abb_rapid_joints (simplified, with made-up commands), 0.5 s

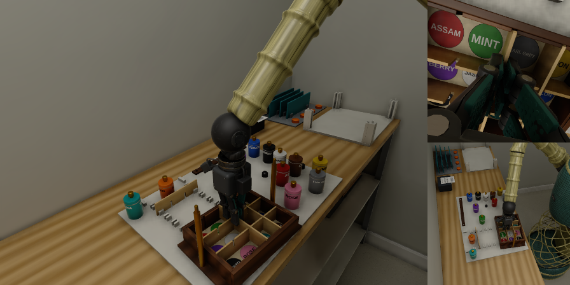R joints 135 -4 43 112 -45 -38 71, 570 144 929, 0 1 -100, 4 -100 -1, 3. Torso joints 624. Base. Camera 186 482 1390, 71 -54 -44, -63 -78 -6
MoveAbsJ [135.0,-4.3,43.0,112.4,-44.9,-38.3,71.2], v10, fine, tool0;
g_MoveTo 3.3;
Set_torso [624.0];
Set_base [0.0,0.0,0.0];

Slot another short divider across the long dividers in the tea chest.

MoveAbsJ [134.5,-4.4,42.8,112.3,-45.7,-38.0,71.8], v20, fine, tool0;
g_MoveTo 0.0;
